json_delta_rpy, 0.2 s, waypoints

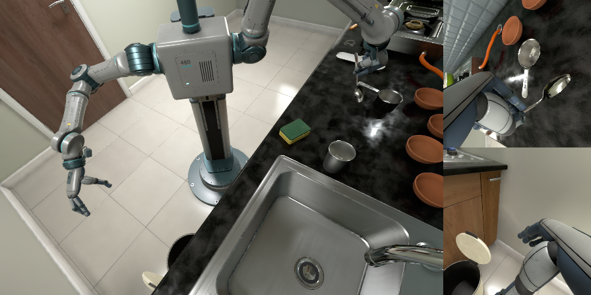R 493 -416 856, 20 40 -90, 89 -45 0, 93, tips 15 -10 122, 21 104 119, 4 105 123, -13 106 119, -29 101 98. L 189 590 1025, -42 -23 -88, 1 -97 24, 0, tips 14 -41 122, 23 -53 121, 6 -55 122, -8 -28 65, -17 -31 57. Camera 821 68 1534, -58 -2 -81, 9 99 -9

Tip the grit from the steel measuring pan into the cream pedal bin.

{"right": {"position": {"x": -0.3, "y": 0.1, "z": 0.2}, "thumb": {"thumb_x": 0.0, "thumb_y": -0.6, "thumb_z": -0.4}, "index": {"index_x": -0.1, "index_y": 0.0, "index_z": 0.1}, "ring": {"ring_x": 0.1, "ring_y": -0.1, "ring_z": -0.3}, "little": {"little_x": -0.2, "little_y": -0.1, "little_z": 0.5}}, "left": {"position": {"x": -6.4, "y": -20.4, "z": -11.3}, "rotation": {"roll": -3.3, "pitch": -5.0, "yaw": -6.9}, "thumb": {"thumb_x": 2.7, "thumb_y": -18.0, "thumb_z": -8.1}, "index": {"index_x": -1.1, "index_y": 8.8, "index_z": -3.1}, "middle": {"middle_x": -0.6, "middle_y": 5.7, "middle_z": -2.3}, "ring": {"ring_x": -0.2, "ring_y": -0.1, "ring_z": -1.4}, "little": {"little_x": 0.4, "little_y": 0.0, "little_z": 0.6}}}
